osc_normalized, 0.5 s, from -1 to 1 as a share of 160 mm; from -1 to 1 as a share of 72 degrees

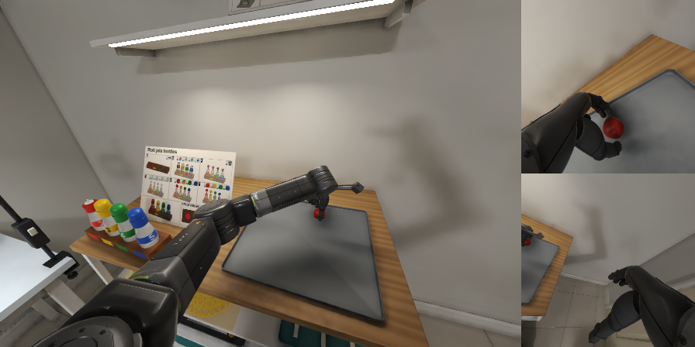R 449 -158 407, 0 0 -100, 100 0 0, 96, tips 15 -12 123, 21 106 124, 4 106 125, -13 107 122, -28 104 102. L 668 262 29, 0 0 -100, -89 -45 0, 56, tips 15 -12 124, 24 -82 125, 6 -82 125, -10 -40 66, -22 -39 60. Base. Camera 124 59 513, 65 58 -49, 63 -77 -7

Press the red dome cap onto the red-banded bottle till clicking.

[0.000, 0.000, 0.000, 0.000, 0.000, 0.000, -1.00, 0.000, 0.000, 0.000, 0.000, 0.000, 0.000, 0.000, 0.000, 0.000, 0.000, 0.000, 0.000, 0.000, 0.000, 0.000, 0.001, -0.001, -0.007, 0.000, 0.000, 0.000, 0.23, -0.001, -0.064, 0.000, 0.000, 0.061, 0.000, 0.000, 0.069, 0.000, 0.000, 0.000, 0.000, 0.000, 0.000, 0.000, 0.000, 0.000, 0.000]
